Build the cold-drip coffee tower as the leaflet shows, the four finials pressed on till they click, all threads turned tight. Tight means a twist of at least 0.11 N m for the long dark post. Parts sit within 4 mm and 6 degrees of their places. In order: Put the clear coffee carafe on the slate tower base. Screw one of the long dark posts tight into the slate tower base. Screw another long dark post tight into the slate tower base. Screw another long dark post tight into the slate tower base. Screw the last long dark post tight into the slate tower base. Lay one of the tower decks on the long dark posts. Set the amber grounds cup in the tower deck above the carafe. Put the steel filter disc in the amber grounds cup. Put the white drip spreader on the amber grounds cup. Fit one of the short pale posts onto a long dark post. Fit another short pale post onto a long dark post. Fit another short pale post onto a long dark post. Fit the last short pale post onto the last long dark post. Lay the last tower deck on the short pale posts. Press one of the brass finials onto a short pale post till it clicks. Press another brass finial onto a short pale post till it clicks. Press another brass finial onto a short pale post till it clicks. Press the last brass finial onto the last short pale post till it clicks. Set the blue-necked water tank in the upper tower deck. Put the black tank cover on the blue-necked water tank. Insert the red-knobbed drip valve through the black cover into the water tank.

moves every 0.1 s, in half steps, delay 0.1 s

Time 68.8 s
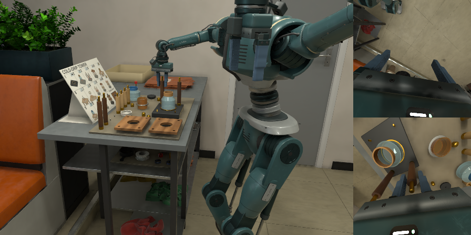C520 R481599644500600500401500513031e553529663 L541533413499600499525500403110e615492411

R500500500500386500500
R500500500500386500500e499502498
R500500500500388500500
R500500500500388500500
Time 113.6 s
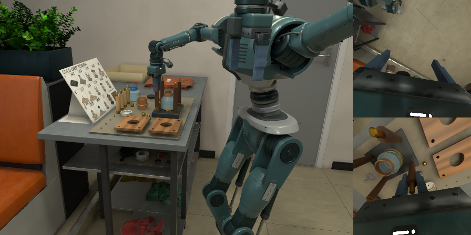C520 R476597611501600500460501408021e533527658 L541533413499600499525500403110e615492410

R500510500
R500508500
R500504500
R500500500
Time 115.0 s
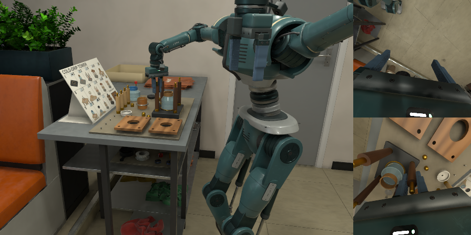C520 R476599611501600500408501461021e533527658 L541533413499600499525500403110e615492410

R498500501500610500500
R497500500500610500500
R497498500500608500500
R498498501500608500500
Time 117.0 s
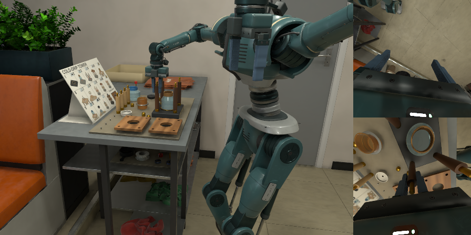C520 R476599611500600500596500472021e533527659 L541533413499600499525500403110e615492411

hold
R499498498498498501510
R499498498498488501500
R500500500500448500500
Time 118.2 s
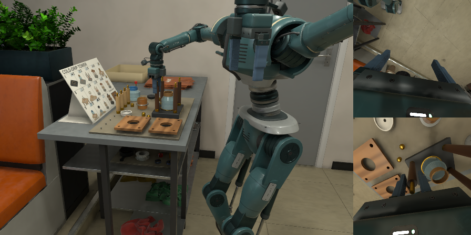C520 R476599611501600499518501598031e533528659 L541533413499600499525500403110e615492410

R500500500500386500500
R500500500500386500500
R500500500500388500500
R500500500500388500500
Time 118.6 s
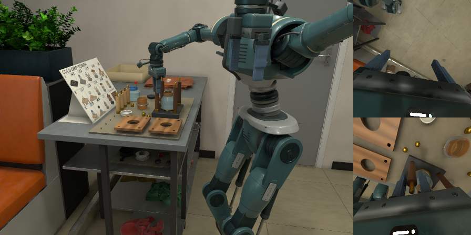C520 R476599611501600500445501583031e533528658 L541533413499600499525500403110e615492410

R500500500500388500500
R500500500500386500500
R500500500500386500500
R500500500500388500500
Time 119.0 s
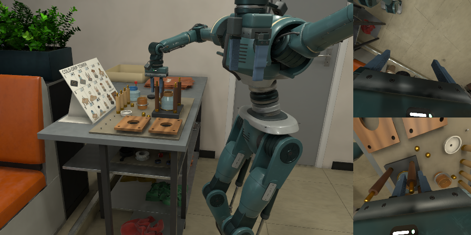C520 R476599611501600500400501502031e533528658 L541533413499600499525500403110e615492410

R500500500500386500500
R500500500500386500500
R500500500500388500500
R500500500502388499500
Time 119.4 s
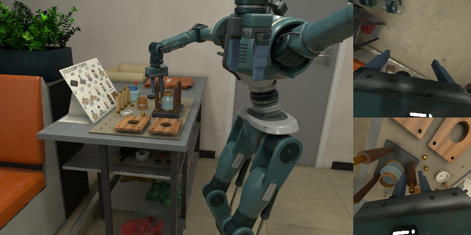C520 R476599611500600500427500432031e533528658 L541533413499600499525500403110e615492410

R500500500502386499500
R500500500500386500500
R500500500500394500479
R500500500500432500500
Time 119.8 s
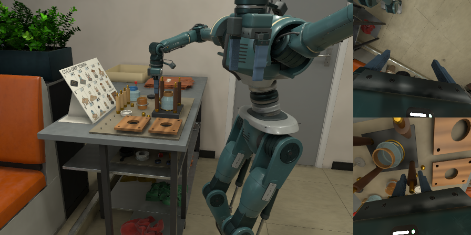C520 R476599611500600500504500400031e533528658 L541533413499600499525500403110e615492410

R500500500500484500470
R500500500500544500500
R500500500500590500500
R500500500500610500500
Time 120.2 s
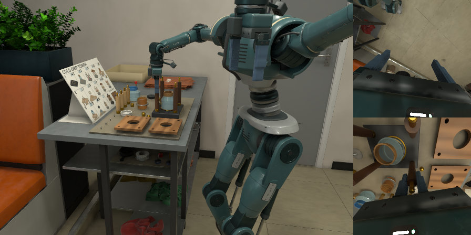C520 R476599611500600500489500401021e533528658 L541533413499600499525500403110e615492410

R500500500500614500500
R500500500500614500500
R500500500500614500500
R500500500500614500500
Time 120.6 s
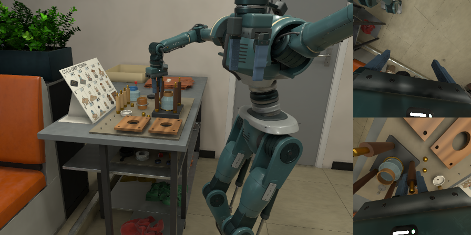C520 R476599611501600501423501436021e533528658 L541533413499600499525500403110e615492410

R500500500500614500500
R500500500500614500500
R499500498500614500500
R499500498501614502500
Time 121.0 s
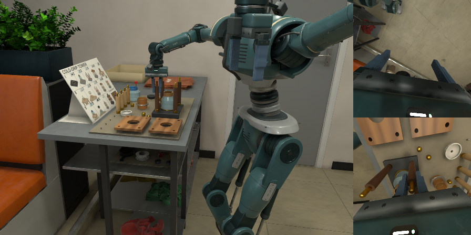C520 R477599611501600500402501518021e533528658 L541533413499600499525500403110e615492410

R499500498501614502500
R499500498500614500500
R499500498500612500500
R497500500501614502500
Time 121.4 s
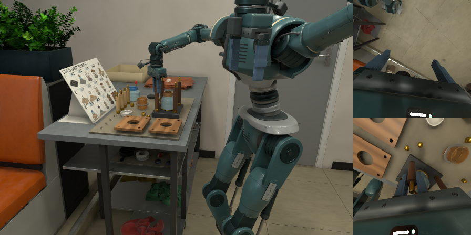C520 R477599611501600500451501587021e533528658 L541533413499600499525500403110e615492410

R497500500501614502500
R497500500501614502500
R497500500501614502500
R497500500501614502500
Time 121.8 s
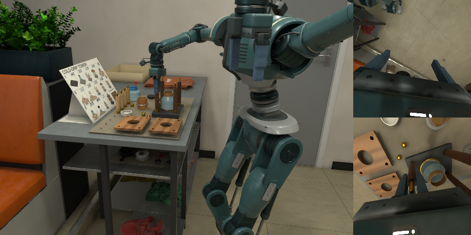C520 R477599611501600499534501594021e533528658 L541533413499600499525500403110e616492410

R498500501501614502500
R498500501501614502500
R498500501501614502500
R498498501501614502500
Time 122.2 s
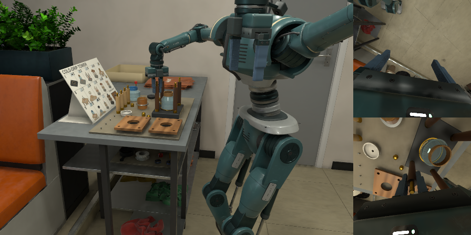C520 R477599611500600499594500534021e534528659 L541533413499600499525500403110e616492410

R498498501501606502500
R498498501501566502500
R498498501501522502500
hold
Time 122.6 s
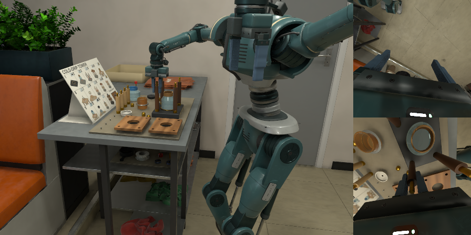C520 R477599611500600499596500473021e534528659 L541533413499600499525500403110e615492410

hold
R498498501501498502510
R498498501501488502500
R501500502501450502500
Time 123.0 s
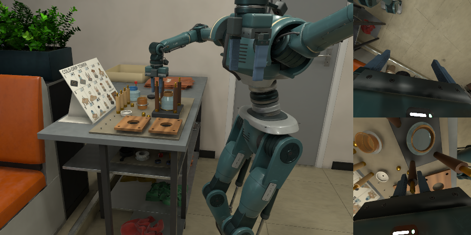C520 R476599611499600499597500474031e534528659 L541533413499600499525500403110e615492410

R503502500502408499500
R502502499502390499500
R499500498501388502500
R500500500500388503500
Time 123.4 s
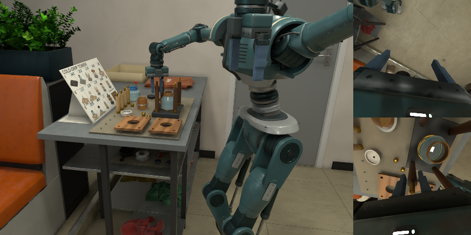C520 R476599611500600499591501541031e534528659 L541533413499600499525500403110e615492410

R500500500500386500500
R500500500500388500500
R500500500501388502500
R500500500501388502500
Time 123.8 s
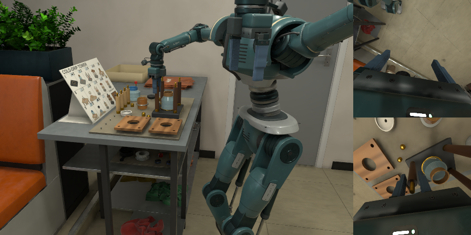C520 R476599611499600498528502596031e534528659 L541533413499600499525500403110e616492410

R502500499500386500500
R500500500500388500500
R500500500501388502500
R500500500501386502500
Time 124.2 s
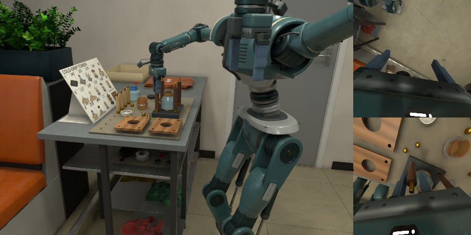C520 R476599611500600498445502584031e534528659 L541533413499600499525500403110e615492410

R500500500501386502500
R500500500500388500500
R500500500500388500500
R500500500501386502500
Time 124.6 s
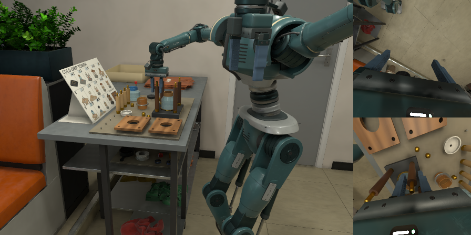C520 R476599611500600498401501513031e534528659 L541533413499600499525500403110e615492410

R500500500501388502500
R500500500500388500500
R500500500500388500500
R500500500501386502500
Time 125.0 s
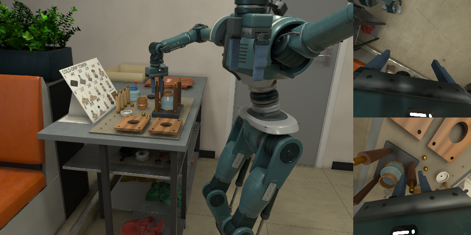C520 R477599611501600498434499425031e534528659 L541533413499600499525500403110e615492410

R500500500501388502500
R500500500500388500500
R500500500502394499479
R500500500501432502500
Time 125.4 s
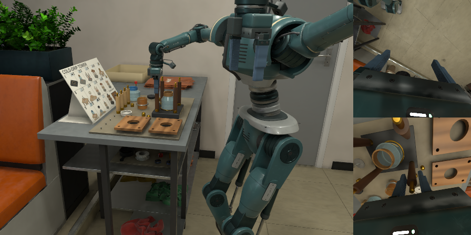C520 R477599611501600499503499400031e534528659 L541533413499600499525500403110e615492410

R500500500500484500472
R500500500500544500500
R500500500500590500500
R500500500499610498500
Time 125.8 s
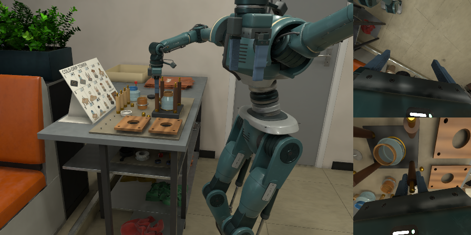C520 R476599611500600499497499400021e534528659 L541533413499600499525500403110e615492410

R500500500499614498500
R502500499499614498500
R502500499497614500500
R502500499497612500500
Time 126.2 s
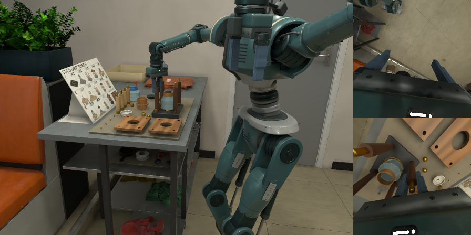C520 R477599611500600499416500446021e534528659 L541533413499600499525500403110e615492410

R500500497497614500500
R499500498497614500500
R499500498497614500500
R499500498497614500500
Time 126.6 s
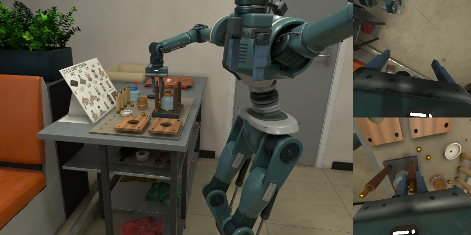C520 R477599611500600499402501519021e534528659 L541533413499600499525500403110e615492410

R499500498497614500500
R499500498498614501500
R499500498498614501500
R497500500498614501500
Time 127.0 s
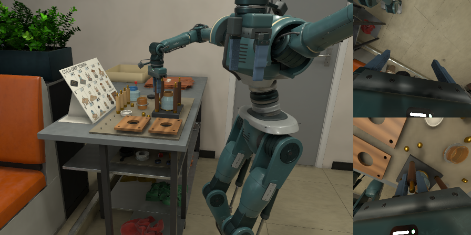C520 R477599611500600499452501588021e534528659 L541533413499600499525500403110e615492410

R497500500498614501500
R497500500498612501500
R497500500498614501500
R497498500498616501500
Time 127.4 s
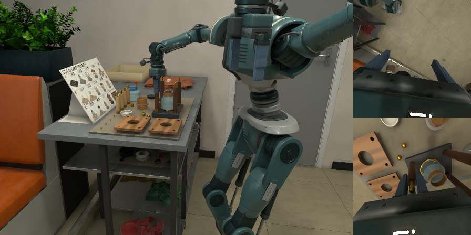C520 R477599611500600499536501593021e534528659 L541533413499600499525500403110e616492410

R497498500498614501500
R497498500498614501500
R498498501498614501500
R498498501498614501500
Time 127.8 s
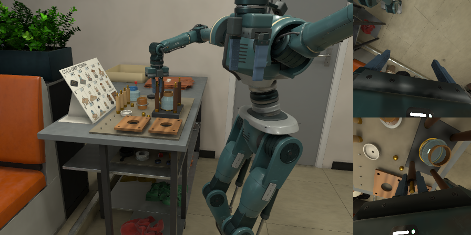C520 R477599611500600500595500532021e534529659 L541533413499600499525500403110e615492410

R498498501498606501500
R498498501498566501500
hold
hold
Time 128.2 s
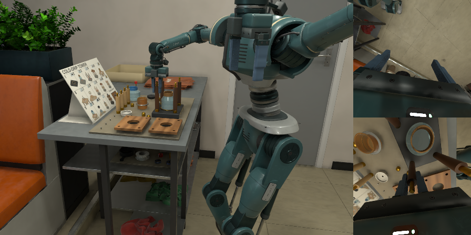C520 R477599611501600500596499471021e533529658 L541533413499600499525500403110e615492410

R498498501500500503500
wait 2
R498498501500498503510
R498498501498488501500
R498498501498448501500
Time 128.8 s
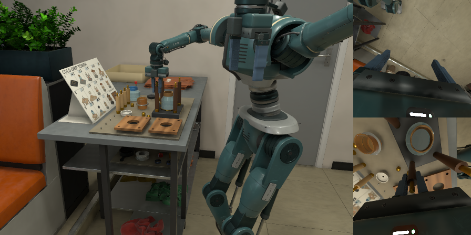C520 R476599611500600500596500473026e533529659 L541533413499600499525500403110e615492410

R502500499500408500500
R502502499501390502500
R500502500500386500500
R500500500500386500500
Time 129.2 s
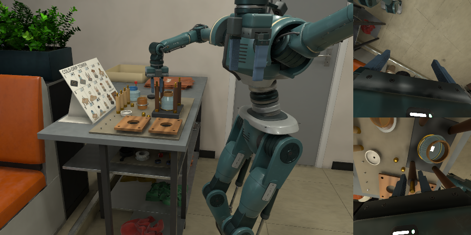C520 R476599611500600499587500550031e534528659 L541533413499600499525500403110e615492410

R500500500500388500500
R500500500500386500500
R500500500500388500500
R500500500500388500500
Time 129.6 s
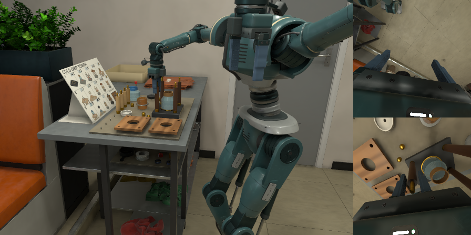C520 R476599611501600499528501596031e534529659 L541533413499600499525500403110e615492410

R500500500500388500500
R500500500500386500500
R501500502500386500500
R501500502500388500500
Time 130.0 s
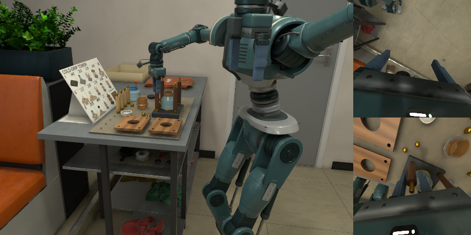C520 R476599611501600499445501584031e533529659 L541533413499600499525500403110e615492410

R500500500500388500500
R500500500500386500500
R500500500500386500500
R500500500500386500500
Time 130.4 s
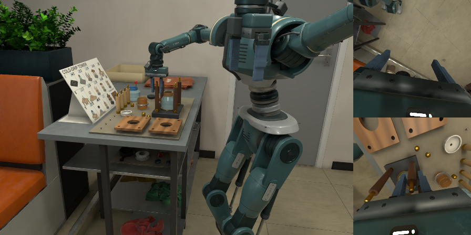C520 R477599611501600500400501502031e533529659 L541533413499600499525500403110e615492410

R500500500500386500500
R500500500500386500500
R500500500500388500500
R500500500502388499500
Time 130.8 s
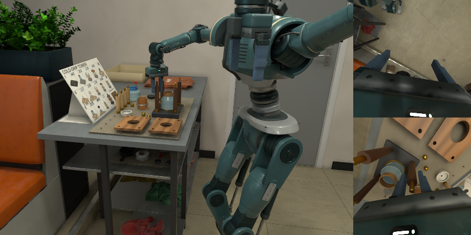C520 R477599611500600500426500432031e534529659 L541533413499600499525500403110e615492410

R500500500502388499500
R499500498500386500500
R500500500500394500479
R500500500500434500500
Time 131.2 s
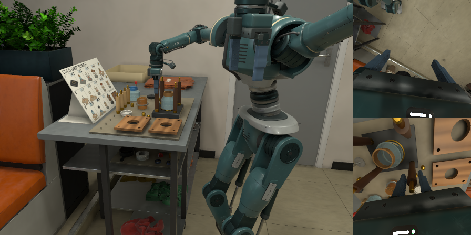C520 R476599611500600500503500400031e533529659 L541533413499600499525500403110e615492410

R500500500500482500470
R500500500500542500500
R500500500500592500500
R500500500500612500500
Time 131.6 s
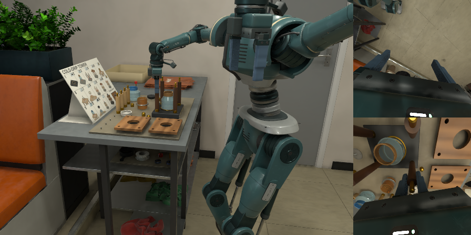C520 R477599611500600500498500400021e534529659 L541533413499600499525500403110e615492410

R500500500500614500500
R500500500500614500500
R500500500500616500500
R500500500500616500500
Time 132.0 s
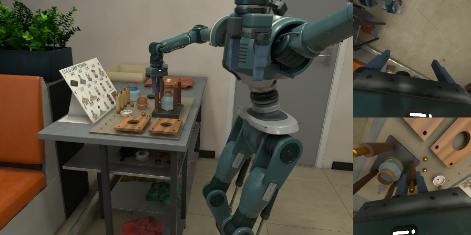C520 R477599611501600500415501447021e533529658 L541533413499600499525500403110e615492410

R500500500500616500500
R500500500500616500500
R500500500500614500500
R499500498500614500500
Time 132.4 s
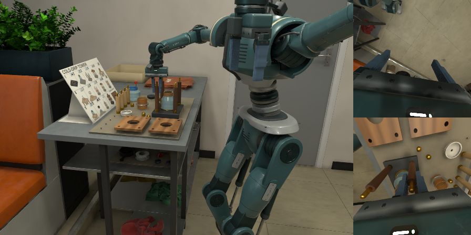C520 R477599611501600500402501521021e533529658 L541533413499600499525500403110e615492410

R499500498500614500500
R499500498500614500500
R499500498500614500500
R499500498500616500500
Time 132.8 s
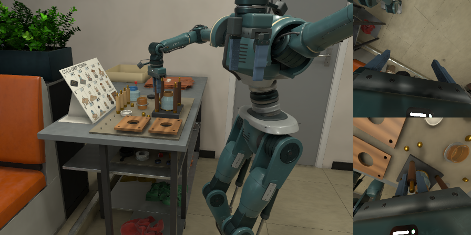C520 R477599611501600499453502588021e533529658 L541533413499600499525500403110e615492410

R497500500500616500500
R497500500500616500500
R497498500501614502500
R498498501501616502500
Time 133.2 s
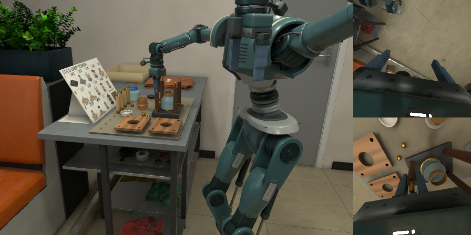C520 R477599611501600499539501592021e534529659 L541533413499600499525500403110e616492410

R498498501500608500500
R502498499500568500500
R500500497
R500500497498506501500
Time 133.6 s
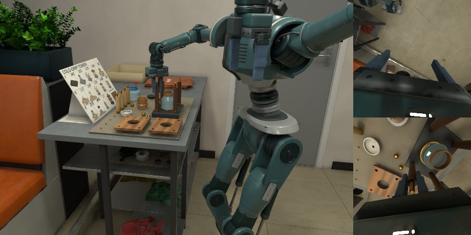C520 R477599611500600499585500553021e534529659 L541533413499600499525500403110e615492411

hold
hold
R499500498500502500513
hold
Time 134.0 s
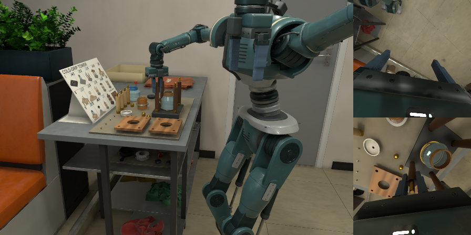C520 R477599611500600499585500552022e534529659 L541533413499600499525500403110e615492410

hold
hold
hold
hold
R502476499
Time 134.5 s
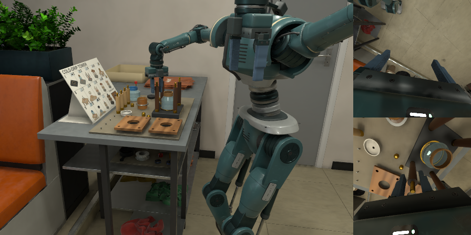C520 R476599611500600499586500552034e534529659 L541533413499600499525500403110e615492410

R502448499
R500426500
R500418500
R500430500
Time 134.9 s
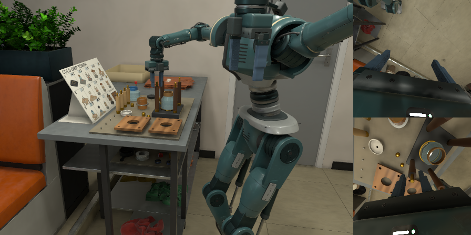C520 R477589611500600499586500552034e535526659 L541533413499600499525500403110e615492410

R501452502
R500476500
hold
hold
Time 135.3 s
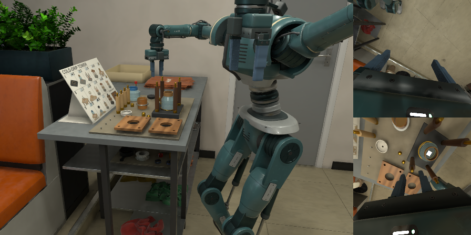C520 R477578611500600499586500552034e535524659 L541533413499600499525500403110e615492410

hold
B499498500
B497493500
B495486499
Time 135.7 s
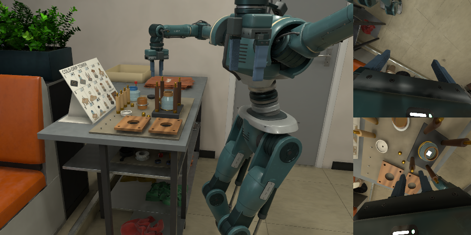C520 R477578612500600499586500552034e535525659 L541533413499600500525500403110e616492411

B492479498
B490473498
B489470498
B488469498
